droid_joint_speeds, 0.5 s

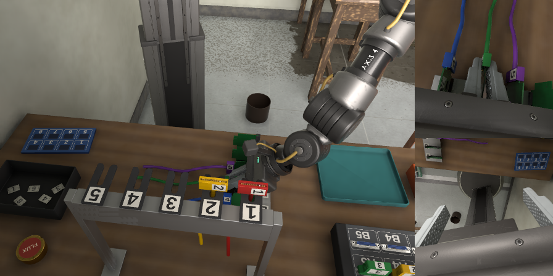R joints 136 21 -78 136 -72 48 -142, 300 -110 506, 0 0 -100, 0 -100 0, 110. L joints 75 21 -126 80 -16 26 -134, 482 49 39, -23 -67 -71, -94 34 -1, 9. Torso joints 840. Camera 882 -87 660, -65 14 -74, 21 98 0

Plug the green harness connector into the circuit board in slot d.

[0.00, -0.01, 0.00, 0.00, 0.00, 0.00, 0.00, 0.00, 0.01, 0.02, -0.01, -0.02, 0.00, 0.04, -0.02, 1.00, 0.000]
